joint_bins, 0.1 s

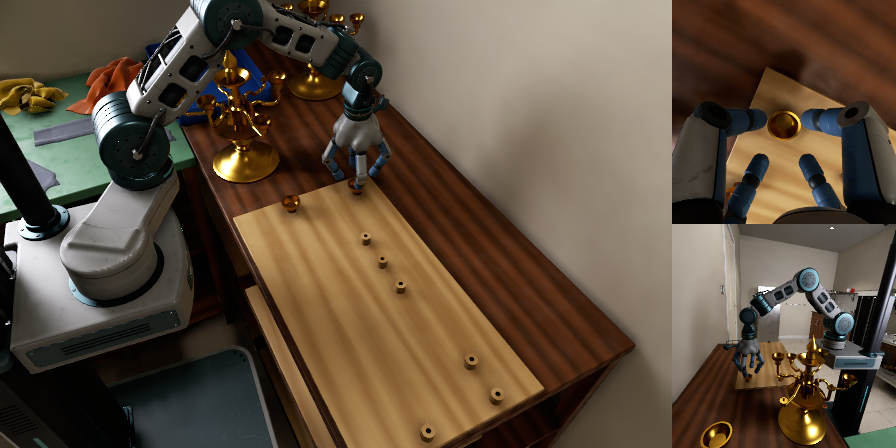R joints -61 56 41 90 0 49 108, 578 182 78, 0 0 -100, -23 -97 0, 58, tips 0 -38 157, 38 0 157, 0 38 157, -38 0 157. Torso joints 594. Base. Camera 223 -656 853, 24 65 -72, 94 -35 -1

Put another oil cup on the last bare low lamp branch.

128 128 128 128 128 128 128 92 128 128 128 128 128 128 128 128 128 128 128 128 128 128 128 128
